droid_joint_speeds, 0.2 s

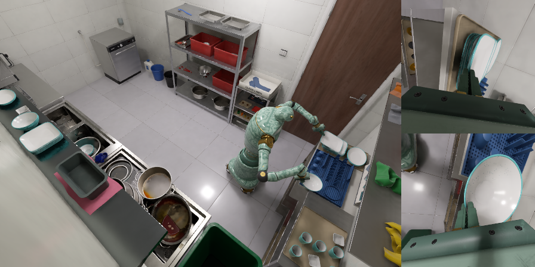R joints 64 77 -39 120 117 -100 137, 479 -350 987, 35 19 -92, 85 34 40, 2. L joints 39 72 -37 107 59 -45 -47, 594 401 889, 78 -12 -61, 60 -9 79, 3. Torso joints 253. Base. Camera 98 -1433 2499, -31 56 -76, 87 49 1

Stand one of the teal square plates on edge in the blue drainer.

[0.00, 0.00, 0.00, 0.00, 0.00, 0.00, 0.00, 1.00, 0.00, 0.00, 0.00, 0.00, 0.00, 0.00, 0.00, 1.00, 0.000, 0.000, 0.000, 0.00]
